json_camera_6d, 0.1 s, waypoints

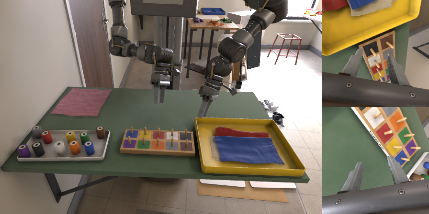R -7 -29 997, -7 99 11, -43 6 -90, 50. L 176 31 913, -30 93 22, -43 7 -90, 50. Base. Camera 664, 1 -83 -55
{"right": {"position": [-0.007, -0.029, 0.997], "rotation": [0.898, 0.111, -0.426, -0.435, 0.065, -0.898], "gripper": 0.050}, "left": {"position": [0.176, 0.031, 0.913], "rotation": [0.848, 0.366, -0.383, -0.435, 0.066, -0.898], "gripper": 0.050}, "base": [0.000, 0.000, 0.000]}

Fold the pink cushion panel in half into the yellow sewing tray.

{"right": {"position": [-0.007, -0.028, 0.996], "rotation": [0.898, 0.115, -0.424, -0.432, 0.061, -0.900], "gripper": 0.050}, "left": {"position": [0.175, 0.031, 0.912], "rotation": [0.849, 0.362, -0.384, -0.433, 0.061, -0.900], "gripper": 0.050}, "base": [0.000, 0.000, -0.121]}
